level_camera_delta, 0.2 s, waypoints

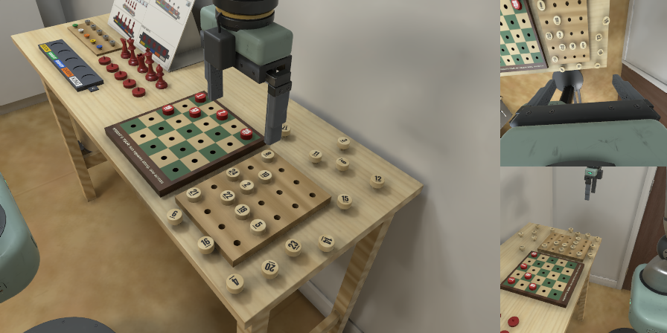R 0 288 420, 0 100 0, 63 0 -78, 110. Camera 588, 2 68 74, 100 -4 0

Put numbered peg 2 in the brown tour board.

R500500500500500500460
